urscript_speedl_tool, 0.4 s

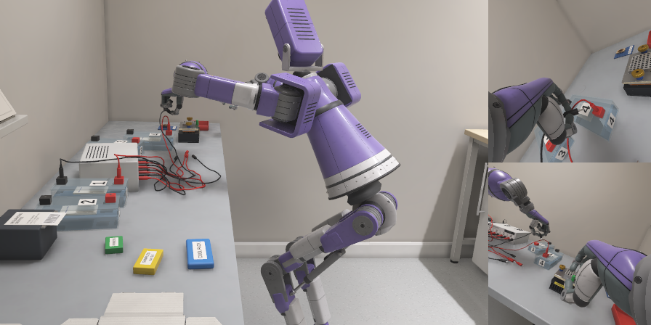R -68 366 2212, -38 83 -41, -86 -48 -15, 10, tips 17 29 107, 18 65 108, 7 44 74, -10 40 66. L -290 361 1960, -24 97 7, 79 24 -56, 0, tips 18 -35 106, 19 -56 108, 6 -44 64, -10 -42 56. Base. Camera 518, 1 27 96, 100 -4 0

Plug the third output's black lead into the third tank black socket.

speedl(in_tool([0.000, 0.000, 0.000, 0.00, 0.00, 0.00]), a=5) # right
rq_move(229) # right
set_thumb([0.000, 0.000, 0.000]) # right
set_index([0.000, 0.000, 0.000]) # right
set_middle([0.000, 0.000, 0.000]) # right
set_ring([0.000, 0.000, 0.000]) # right
speedl(in_tool([-0.099, -0.164, -0.051, 0.18, -0.48, 0.46]), a=5) # left
rq_move(255) # left
set_thumb([0.002, -0.013, -0.009]) # left
set_index([0.001, 0.011, -0.007]) # left
set_middle([0.000, 0.000, 0.000]) # left
set_ring([0.000, 0.000, 0.000]) # left
set_base([0.000, 0.000, 0.000])
